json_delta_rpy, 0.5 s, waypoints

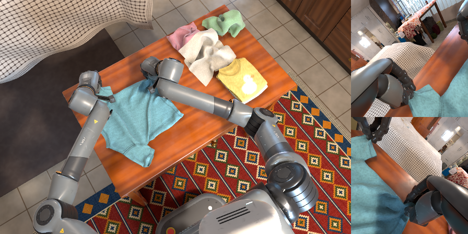R 693 -115 802, 6 1 -100, 98 21 6, 0, tips 17 44 121, 25 59 124, 6 59 124, -13 54 121. L 744 87 832, 17 -6 -98, -92 34 -18, 0, tips 15 -46 120, 24 -54 124, 6 -55 123, -13 -50 121. Base. Camera 143 74 1834, 32 -17 -93, -50 -87 -1

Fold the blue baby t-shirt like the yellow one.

{"right": {"position": {"x": -15.8, "y": -2.6, "z": 9.4}, "rotation": {"roll": 0.7, "pitch": -3.2, "yaw": 0.6}, "thumb": {"thumb_x": 4.0, "thumb_y": 23.8, "thumb_z": -12.2}, "index": {"index_x": -1.0, "index_y": -17.3, "index_z": -7.3}, "middle": {"middle_x": 0.0, "middle_y": -9.7, "middle_z": -4.3}, "ring": {"ring_x": -0.1, "ring_y": 0.6, "ring_z": 0.0}}, "left": {"position": {"x": -37.4, "y": 1.3, "z": 25.1}, "rotation": {"roll": -0.8, "pitch": -1.2, "yaw": 5.6}, "thumb": {"thumb_x": 5.6, "thumb_y": -22.4, "thumb_z": -11.7}, "index": {"index_x": -0.9, "index_y": 15.9, "index_z": -7.2}, "middle": {"middle_x": 0.0, "middle_y": 8.3, "middle_z": -4.1}, "ring": {"ring_x": -0.2, "ring_y": -0.7, "ring_z": 0.0}}}
